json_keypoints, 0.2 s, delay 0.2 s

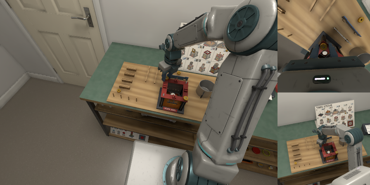R 521 111 145, 0 0 -100, 68 -74 0, 33. Camera -5 165 710, 57 11 -81, 19 -98 0
{"arm": {"points": [520.2, 111.0, 264.6, 502.9, 130.5, 144.6, 538.6, 91.6, 144.7]}}

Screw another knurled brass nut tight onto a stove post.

{"arm": {"points": [519.3, 111.4, 264.5, 493.6, 108.4, 144.4, 546.2, 113.3, 144.7]}}
